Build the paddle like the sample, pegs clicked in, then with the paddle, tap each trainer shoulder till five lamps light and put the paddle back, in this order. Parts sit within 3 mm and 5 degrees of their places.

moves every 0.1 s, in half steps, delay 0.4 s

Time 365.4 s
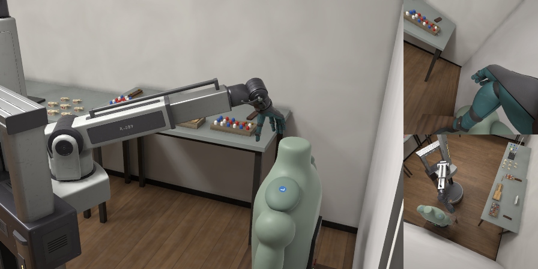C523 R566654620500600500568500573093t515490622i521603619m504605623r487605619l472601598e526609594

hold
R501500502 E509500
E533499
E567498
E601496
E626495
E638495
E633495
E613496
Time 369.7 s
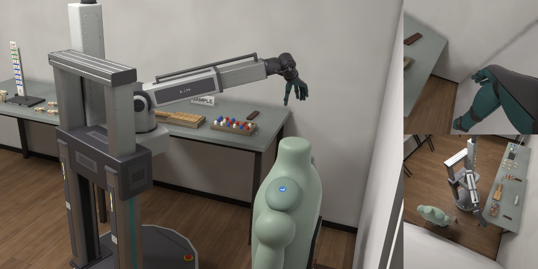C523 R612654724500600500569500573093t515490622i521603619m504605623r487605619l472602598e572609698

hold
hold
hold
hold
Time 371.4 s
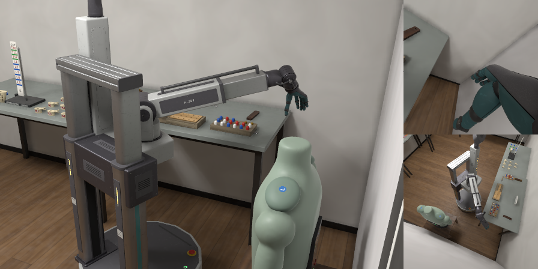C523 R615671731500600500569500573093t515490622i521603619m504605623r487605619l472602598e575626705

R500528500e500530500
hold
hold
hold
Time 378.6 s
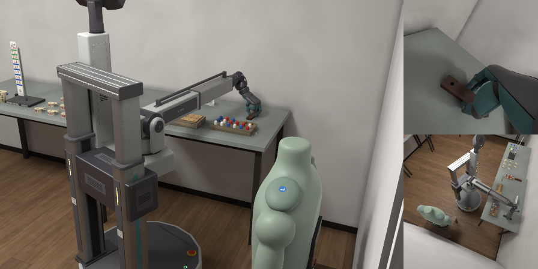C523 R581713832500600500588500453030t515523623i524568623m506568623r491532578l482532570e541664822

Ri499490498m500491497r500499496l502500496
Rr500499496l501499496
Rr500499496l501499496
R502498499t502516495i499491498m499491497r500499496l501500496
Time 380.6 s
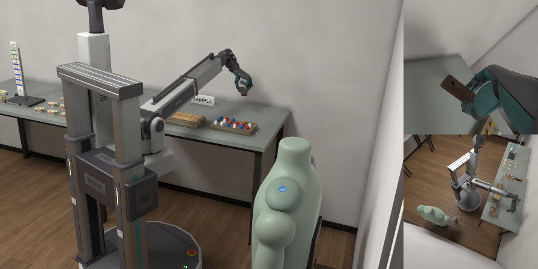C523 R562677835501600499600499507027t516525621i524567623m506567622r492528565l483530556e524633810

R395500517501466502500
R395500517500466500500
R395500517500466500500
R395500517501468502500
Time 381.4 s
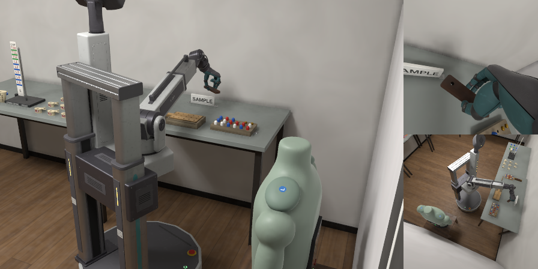C523 R517678843501600500585499553027t516525621i524567623m506567622r492528565l483530556e488634803

R393498518501466502500
R395498519501466502500
R399500518501466502500
R405500515499470503500
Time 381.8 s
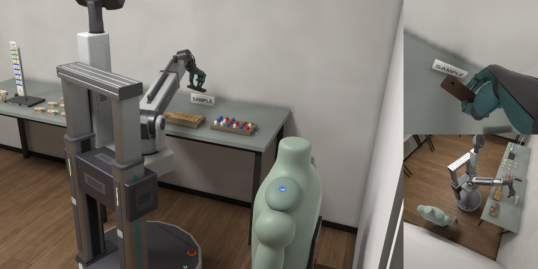C523 R494678847501600500570499572027t516525621i524567623m506567622r492528565l483530556e473635801

R423500512499476503500
R446500511501482502500
R473500507501490502500
hold
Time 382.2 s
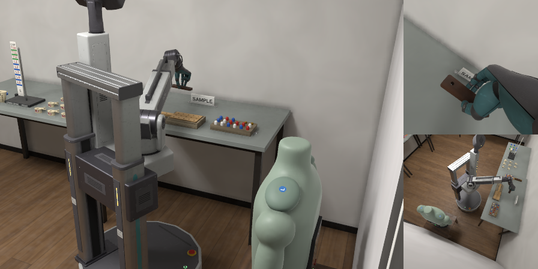C523 R472678850501600500550499587027t516525621i524567623m506567622r492528565l483530556e460635800

hold
Rt501516496
hold
hold
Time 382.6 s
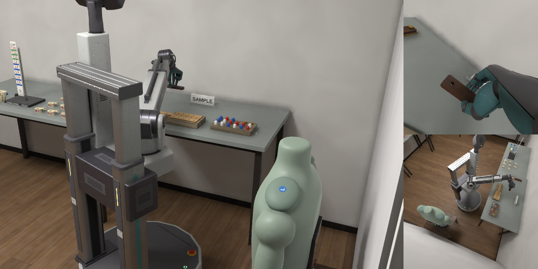C523 R462678852501600500541500591027t516525621i524567623m506567622r492528565l483530556e452635801

hold
hold
hold
R504500500
hold
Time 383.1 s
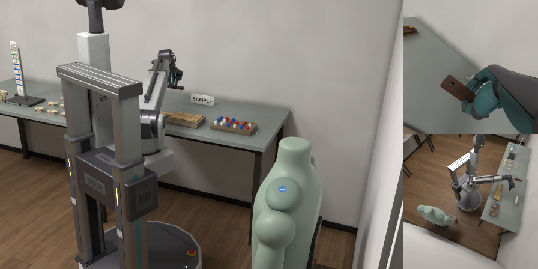C523 R462678852500600500541500591027t515525622i524567623m506567622r492528565l483530556e452635801

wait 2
B496499500
B485496500
B470491500
B456487500
B448485500
B446485500
B451486500
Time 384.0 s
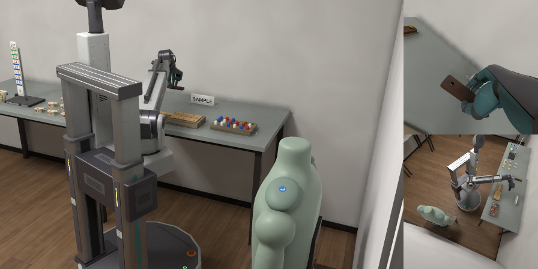C523 R462678851500600500541500591027t515525622i524567623m506567622r492528565l483530556e451635799

B461488500
B476492500
hold
R504502505
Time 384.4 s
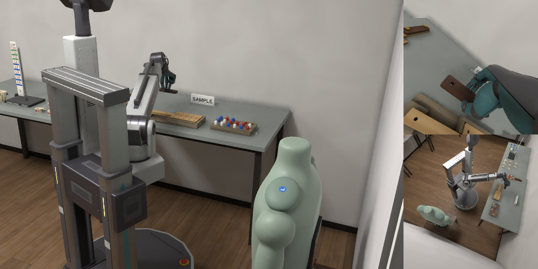C523 R450678829500600500541500591027t515525622i524567623m506567622r492528565l483530556e439635776

hold
hold
hold
hold
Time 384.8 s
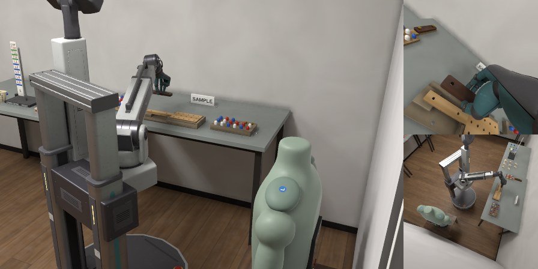C523 R446678821500600500541500591027t515525622i524567623m506567622r492528565l483530556e437635771

hold
R499520498
R496542495500498500500
R491564493
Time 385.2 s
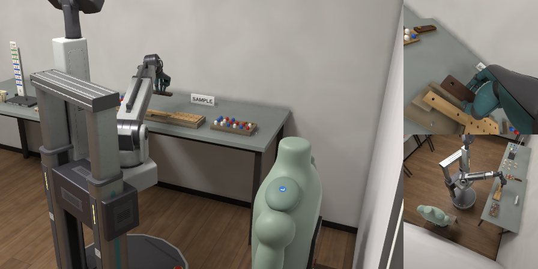C523 R447678821500600500541500591027t515525622i524567623m506567622r492528565l483530556e437635770

R488576492500498500500
R491574493500498500500
R493562494501498502500
R498548496
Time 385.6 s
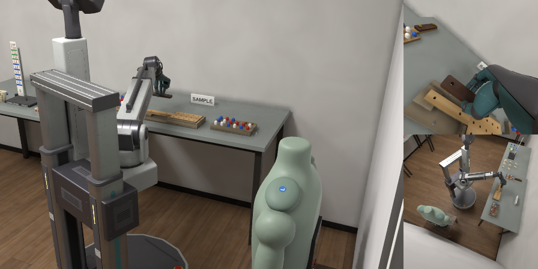C523 R446682821500600500540500592027t515525622i524567623m506567622r492528565l483530556e436638770

R502540499
R503526501
R502516499
R502510499
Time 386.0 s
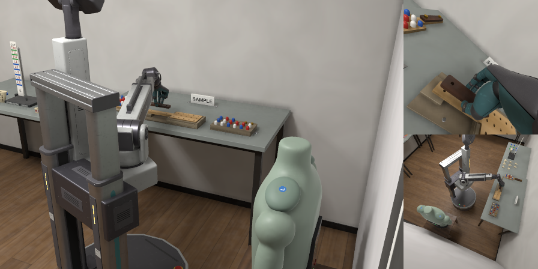C523 R443696819500600500539500592027t515525622i524567623m506567622r492528565l483530556e435651768

R502510499
hold
R502502499
hold
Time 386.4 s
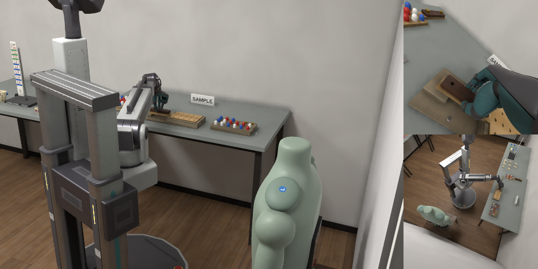C523 R443703819500600500539500592027t515525622i524567623m506567622r492528565l483530556e435656767

R503502501
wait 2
Rt500512497i499494499m500494498
Rt500504499i500498499m500498499r500500499
Rt500499500i500501500m500501500r500500501
Rr499500500
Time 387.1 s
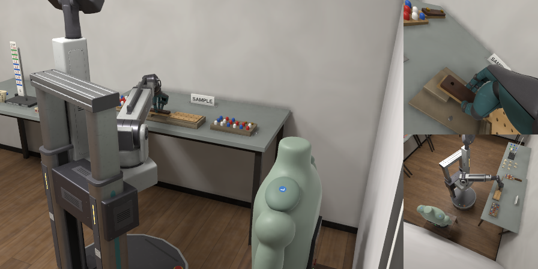C523 R443704819500600500539500592029t515524622i524567622m506567622r492528565l483530556e435657767

Ri500501500m500501500r500500499
Rt500499500i500501500m500501500r500500499
Rt500497500i500503500m500503500
Rt500493500i500507500m500508500r500500503l500500502
Rt500495500i500508500m500508500r500501506l500501508
Rl500500507
Rl499501509
Rr499501503
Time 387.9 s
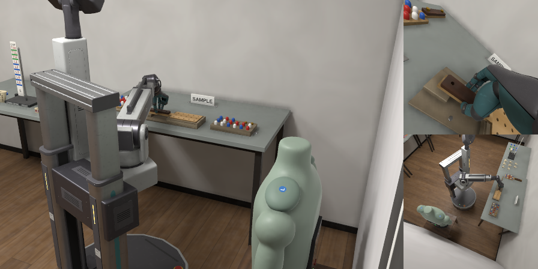C523 R443704819500600500539500592035t515521622i524570623m506570622r492528565l483530557e435657767

Rm500501500r499501503l500501505
R502498499r499501503
R502496499r500501503l501501502
R502486499r500501503l501501502
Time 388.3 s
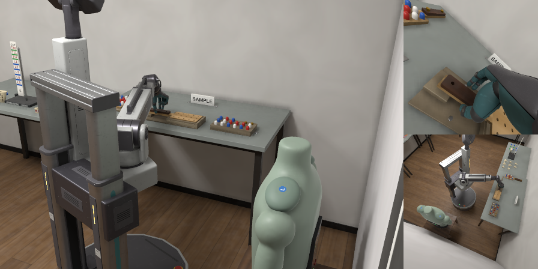C523 R443704819500600500539500592046t515517622i524577623m506577622r492529572l482531566e435657767

R503474501
R503464501l500501501
R502458499
R502462499
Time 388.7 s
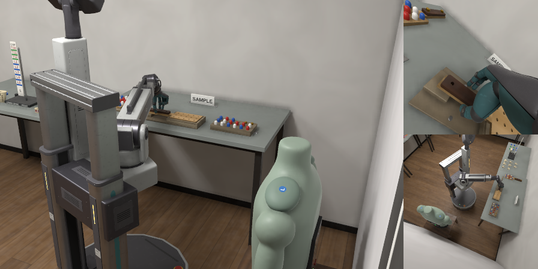C523 R443704819500600500539500592046t515517622i524577623m506578622r492531577l482532569e434657767

R502468499
R504482500
hold
hold
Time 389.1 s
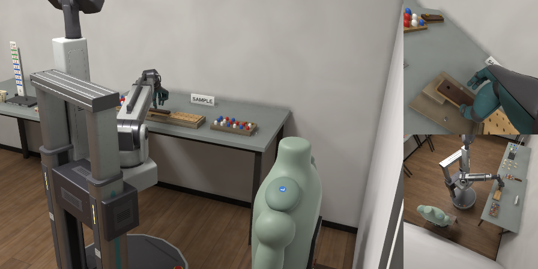C523 R443696819500600500539500592046t515517622i524577623m506578622r492531578l481532570e435651768

hold
Ri500502500m500499500
Rt500494501i498508500m499490497
Rt500485502i496517499m499477489
Rt500478501i495521497m500465474
Rt500480499i494517496m501471472
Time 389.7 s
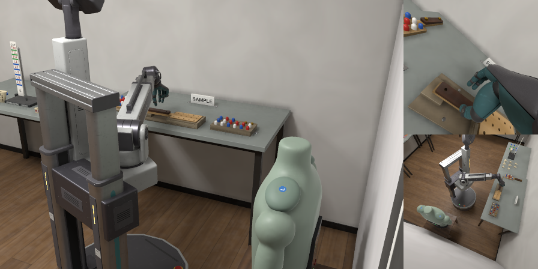C523 R443693819500600500539500592046t515517622i524578623m506578622r492531578l481532570e435648768

Rm501484481
Rm501494491
Rm500497494
hold
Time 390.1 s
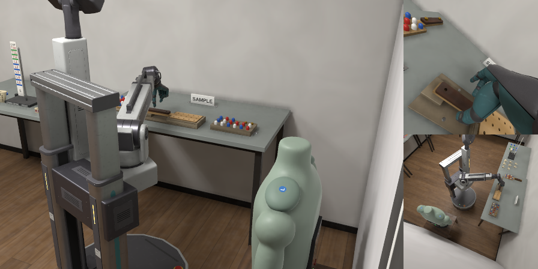C523 R443693819500600500539500592059t515499624i519597621m505547604r492531578l481532570e435648768

R513500495500502500500t500504500i499497501
R534498484500506500500t500507500i499494502m500500499
R559498469500512500500t500510500i500491502
R580496458500516500500t500510500i500490502
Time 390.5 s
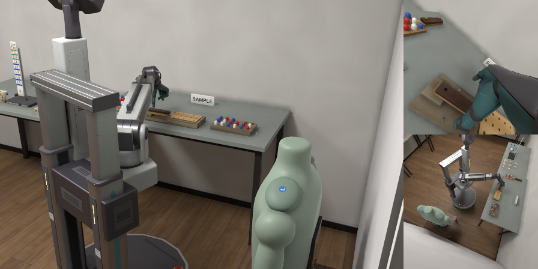C523 R443693819500600500539500592065t515490622i516603619m506536589r492531578l481532570e435648768

R595496452500518500500t500511500i500491502
R600498450500520500500t500511500i500496501
R602498447497520499500t500510500i500495501
R602498447497520499500t500507500i500493501
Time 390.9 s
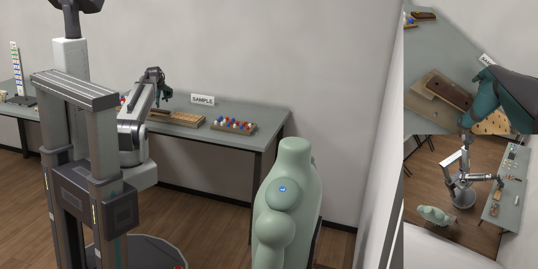C523 R452693815500600500544500590052t515499622i515595621m506536587r492531578l482532570e439648765

R602496449499520498500t500506500i500490501
R602496449500520500500t500504500i500489500
R602496447500520500500t500504500i500490500
R602498447499520498500t500504500i500492500
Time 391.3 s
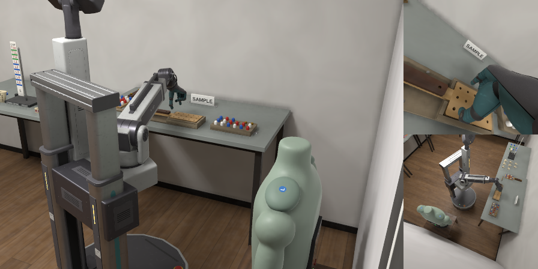C523 R472692804500600500556500583035t515512622i515587622m506536587r492531578l482532570e452647757

R600498448499522498500t500506500
R600496450499522498500t500507500i500497500
R602496449499520498500t500499499i500494499m500500499r500500499
R602496449499520498500t501506498i501489498m500499497r500499497l501499498
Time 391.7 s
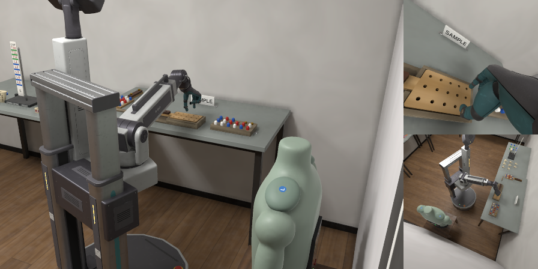C523 R492691794499600500567500574023t515517622i515574623m506536587r492531578l481532570e466647749

R602498447500520500500t500502500i500501500m500501500r500500499l501500500
R602496447498520501500m500500501
R600496450497520499500i499506501r500500501
R600496450499520498500
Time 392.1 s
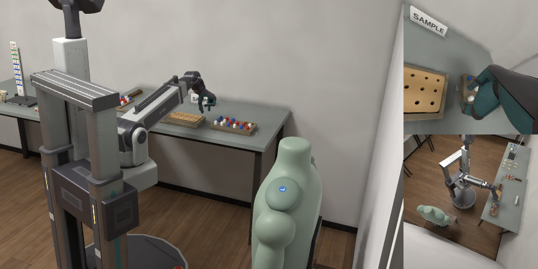C523 R513691783500600500577500563015t515522622i516567623m506536586r492532578l482532570e479646743

R600498450499520498500l500500501
R596498450499520498500
R584498457499518498500
R564498467499514498500
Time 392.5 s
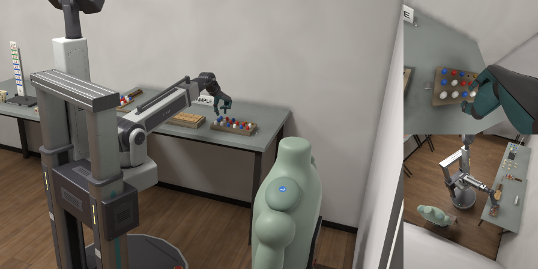C523 R534690772499600500586501552014t515525622i515570623m506536587r492531578l482532570e495645737

R542500481499508498500
R518500492
hold
hold
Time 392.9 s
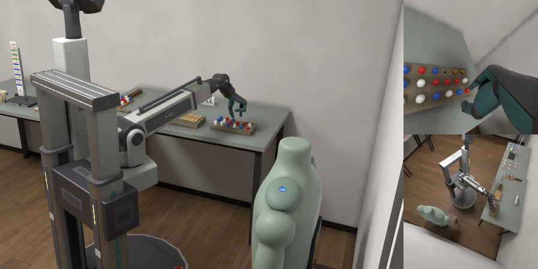C523 R552689763499600500592500540014t515525622i515570623m506536587r492531578l482532570e509645732

hold
hold
hold
hold
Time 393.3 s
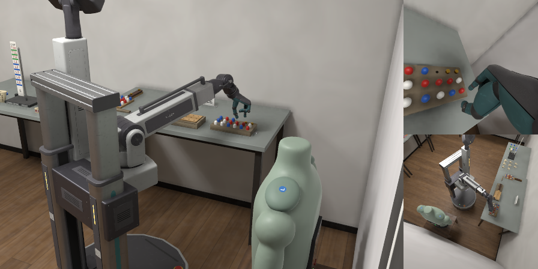C523 R556689761500600500593500538014t515525622i515570623m506536587r492531578l482532570e513645731

R500502500
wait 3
R509504522
R518510544
R529516570
R535518585
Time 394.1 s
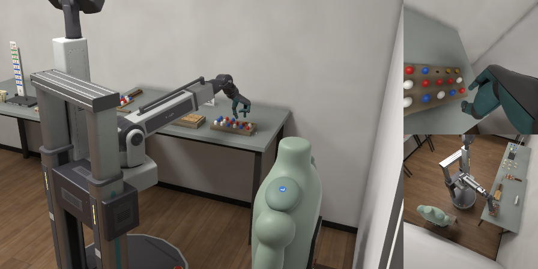C523 R556689761500600500593500538014t515525622i515570623m506536587r492531578l482532570e513645731

R536522591
R532526582
R520536554
R511546526
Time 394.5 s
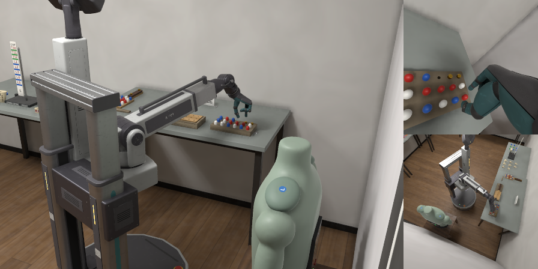C523 R560692771500600500593500538014t515525622i515570623m506536587r492531578l482532570e518647743

R503550507
R503542501
R502530499
R502520499
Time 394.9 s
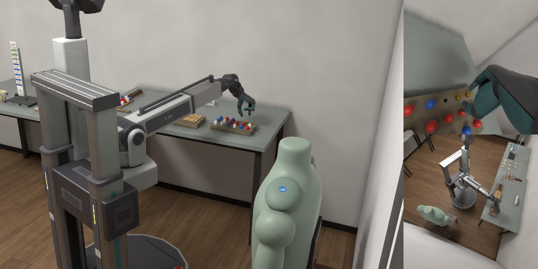C523 R565697785500600499593500538014t515525622i515570623m506536587r492531578l482532570e523650754

hold
R500504500
hold
hold
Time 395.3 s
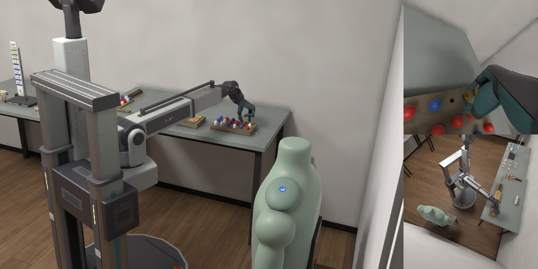C523 R565706786500600500593500538014t515525622i515570623m506536587r492531578l482532570e524658755

hold
Rt500503500i500494499
Rt500507500i501492499
Rt500510500i500495499
R503504501500502500500t500510500i500496500
Rt500505500i501496500
Rt500505500
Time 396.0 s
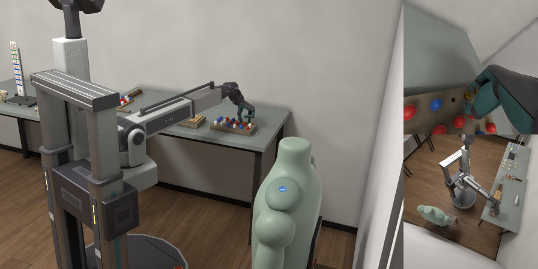C523 R565707786500600500593500538011t515525622i515567623m506536587r492531578l482532570e523659755

R502504499t501507498i500499500m500500499r500500499l501500500
Rt501511496i500496499m500499496r500499496l501500497
Rt502514495i501492498m500498496l502499496
R503500501t501511496i501490498m500498496r500499496l502499496
